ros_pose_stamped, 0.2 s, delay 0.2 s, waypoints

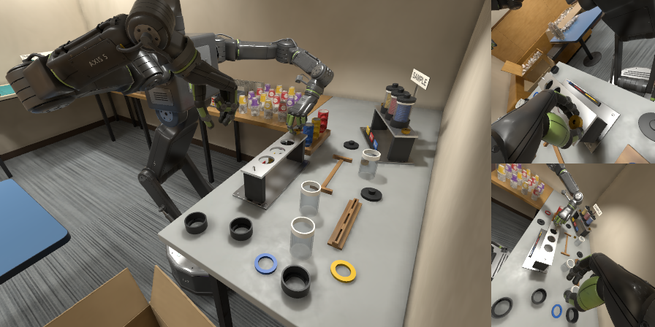R 402 -371 363, 0 0 -100, 46 89 0, 18, tips 15 30 124, 24 63 125, 6 63 125, -10 40 66, -21 39 60. L 459 98 149, 1 0 -100, 49 87 1, 22, tips 17 -29 124, 24 -65 125, 7 -66 125, -10 -41 57, -22 -41 51. Base. Camera 700 -810 573, -40 75 -53, 90 44 -6
right_pose: {position: {x: 0.4025, y: -0.3708, z: 0.3635}, orientation: {x: -0.237, y: -0.971, z: 0.002, w: 0.001}}
right_gripper: {position: 0.0177}
right_thumb: {thumb_x: 0.0149, thumb_y: 0.0304, thumb_z: 0.1243}
right_index: {index_x: 0.0240, index_y: 0.0631, index_z: 0.1249}
right_middle: {middle_x: 0.0062, middle_y: 0.0632, middle_z: 0.1251}
right_ring: {ring_x: -0.0097, ring_y: 0.0399, ring_z: 0.0660}
right_little: {little_x: -0.0209, little_y: 0.0394, little_z: 0.0598}
left_pose: {position: {x: 0.4585, y: 0.0983, z: 0.1489}, orientation: {x: 0.252, y: 0.968, z: 0.002, w: 0.004}}
left_gripper: {position: 0.0219}
left_thumb: {thumb_x: 0.0170, thumb_y: -0.0287, thumb_z: 0.1245}
left_index: {index_x: 0.0240, index_y: -0.0652, index_z: 0.1253}
left_middle: {middle_x: 0.0065, middle_y: -0.0661, middle_z: 0.1252}
left_ring: {ring_x: -0.0097, ring_y: -0.0415, ring_z: 0.0568}
left_little: {little_x: -0.0217, little_y: -0.0412, little_z: 0.0512}
base: {forward: 0.0000, left: 0.0000, turn_left: 0.000}

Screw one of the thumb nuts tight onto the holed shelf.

right_pose: {position: {x: 0.4023, y: -0.3708, z: 0.3631}, orientation: {x: -0.237, y: -0.972, z: 0.002, w: 0.002}}
right_gripper: {position: 0.0176}
right_thumb: {thumb_x: 0.0148, thumb_y: 0.0304, thumb_z: 0.1238}
right_index: {index_x: 0.0240, index_y: 0.0629, index_z: 0.1249}
right_middle: {middle_x: 0.0061, middle_y: 0.0630, middle_z: 0.1246}
right_ring: {ring_x: -0.0097, ring_y: 0.0398, ring_z: 0.0660}
right_little: {little_x: -0.0207, little_y: 0.0394, little_z: 0.0599}
left_pose: {position: {x: 0.4586, y: 0.0947, z: 0.1495}, orientation: {x: 0.634, y: 0.773, z: -0.002, w: 0.003}}
left_gripper: {position: 0.0067}
left_thumb: {thumb_x: 0.0148, thumb_y: -0.0487, thumb_z: 0.1175}
left_index: {index_x: 0.0229, index_y: -0.0556, index_z: 0.1231}
left_middle: {middle_x: 0.0059, middle_y: -0.0585, middle_z: 0.1223}
left_ring: {ring_x: -0.0097, ring_y: -0.0422, ring_z: 0.0561}
left_little: {little_x: -0.0213, little_y: -0.0410, little_z: 0.0512}
base: {forward: -0.0002, left: 0.0000, turn_left: 0.000}
